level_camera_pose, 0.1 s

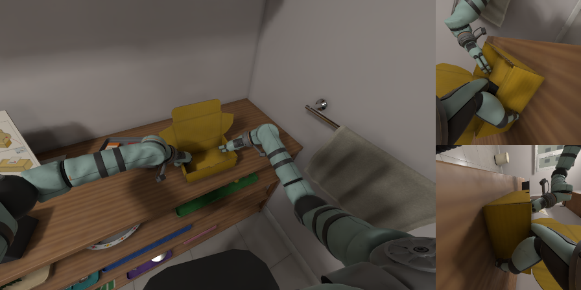R 47 538 474, -34 78 52, -90 -11 -41, 25, tips 13 21 104, 17 57 106, 3 58 105. L -133 540 380, -21 95 25, -90 -8 -43, 4, tips 12 -26 104, 17 -41 104, 4 -43 104. Base. Head -13 43. Camera 1420, 1 74 68, 100 -2 0
R512635369466578552410489459025t500500500i500500500m500500500 L467635345479595525410492457004t500500500i500500500m500500500 B500500500 E500500

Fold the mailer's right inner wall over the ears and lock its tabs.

R512633369468576556409492459035t500495500i500506500m500506500 L467635345480595525410492458004t500501500i500499500m500499500
